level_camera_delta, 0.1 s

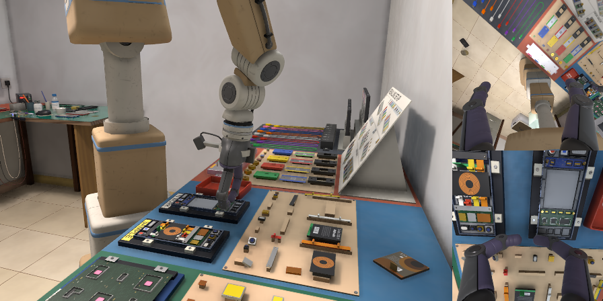R 5 302 694, -11 99 4, 31 0 95, 17, tips 0 -17 130, 0 17 131. L 29 -143 1275, 0 100 0, 42 0 -91, 126, tips 0 75 146, 0 -74 147. Base. Camera 1145, 0 26 97, 100 0 0

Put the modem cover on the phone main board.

R511499443505499512502t500499501i500501500 L500500500 B500500500
